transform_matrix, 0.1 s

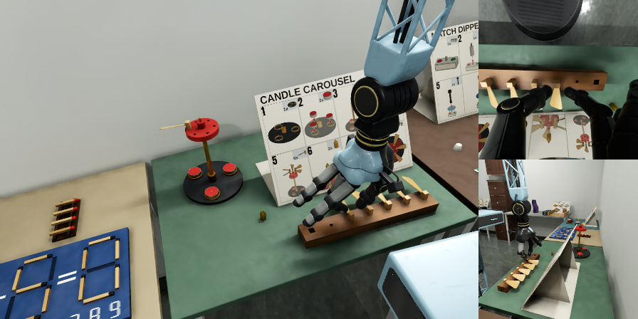R 428 116 84, 0 6 -100, -5 100 6, 21, tips 0 -23 176, 30 125 156, 0 21 178, -30 123 159. Camera -7 419 653, 76 -9 -64, -20 -97 -10
matrix: -0.999 -0.051 0.000 0.428 -0.051 0.997 0.064 0.116 -0.003 0.064 -0.998 0.084; gripper: 0.021; thumb: 0.000 -0.023 0.176; index: 0.030 0.125 0.156; middle: 0.000 0.021 0.178; ring: -0.030 0.123 0.159

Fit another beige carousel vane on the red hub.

matrix: -0.999 -0.052 -0.001 0.429 -0.052 0.997 0.064 0.117 -0.003 0.064 -0.998 0.075; index: 0.030 0.125 0.157; ring: -0.030 0.124 0.157
